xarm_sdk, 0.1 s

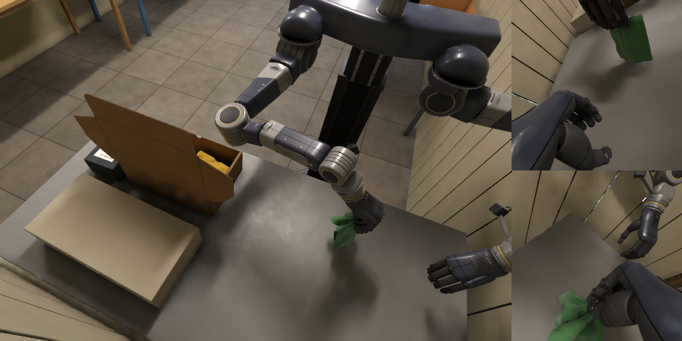R 409 122 933, 0 0 -100, -3 100 0, 0, tips 16 42 124, 21 53 126, 4 47 125, -13 47 122, -27 49 110. L 452 364 902, 0 0 -100, -53 85 0, 40, tips 15 -19 124, 21 -74 126, 4 -74 126, -12 -75 122, -27 -77 109. Base. Camera 858 -24 1642, -55 -21 -81, -40 92 4
right.set_servo_cartesian([408.8, 122.4, 932.9, -179.9, 0.1, -178.4])
right.set_gripper_position(0)
right.move_thumb(16.2, 41.5, 124.4)
right.move_index(21.2, 53.1, 126.3)
right.move_middle(3.6, 46.6, 124.8)
right.move_ring(-12.7, 47.3, 122.0)
right.move_little(-27.1, 49.0, 109.7)
left.set_servo_cartesian([452.2, 364.3, 902.1, -179.8, -0.3, -148.3])
left.set_gripper_position(353)
left.move_thumb(15.1, -19.3, 124.3)
left.move_index(21.0, -74.4, 125.6)
left.move_middle(4.1, -74.0, 125.6)
left.move_ring(-12.5, -74.9, 121.9)
left.move_little(-27.5, -77.1, 108.8)
base.move(0.0, 0.0, 0.0)

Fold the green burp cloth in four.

right.set_servo_cartesian([408.4, 115.1, 931.3, -179.1, 0.3, -178.9])
right.move_thumb(20.0, 76.7, 105.0)
right.move_index(19.0, 29.8, 115.2)
right.move_middle(5.0, 37.7, 119.8)
right.move_ring(-12.7, 47.7, 122.0)
left.set_servo_cartesian([452.3, 364.3, 902.0, -179.8, -0.3, -148.3])
left.set_gripper_position(352)
left.move_thumb(15.2, -19.1, 124.3)
left.move_middle(4.1, -74.0, 125.5)
left.move_ring(-12.4, -75.0, 121.9)
left.move_little(-27.5, -77.3, 108.8)
base.move(-0.1, -0.1, 0.0)
